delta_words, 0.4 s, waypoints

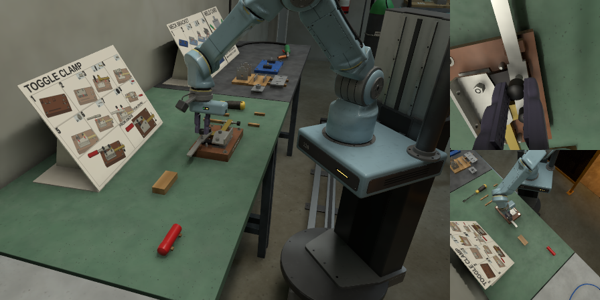R -73 441 916, -6 99 -16, -96 -1 28, 16. Base. Camera 1363, 0 49 87, 100 -1 0

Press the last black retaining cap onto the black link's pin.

R down 9 away 1 tipaway 0 close 16 B500500500
